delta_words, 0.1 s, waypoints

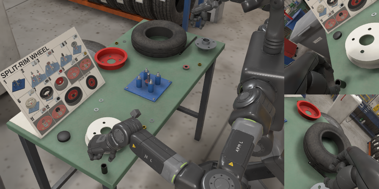R 283 772 1409, 0 100 0, -92 0 39, 11, tips 15 28 125, 15 65 125, 6 43 73, -10 40 66, -21 39 60. L -133 862 649, 0 100 1, 92 0 -39, 18, tips 15 -24 124, 15 -70 125, 6 -43 74, -10 -41 66, -21 -39 59. Base. Camera 940, 0 66 75, 100 0 0

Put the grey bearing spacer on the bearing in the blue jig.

R right 0 ccw 1 open 1t500499500i500500500m500500500r500500500l501500500 L left 3 near 9 tipaway 0 open 2t500502500i500499501m500500501l500499500 B500500500
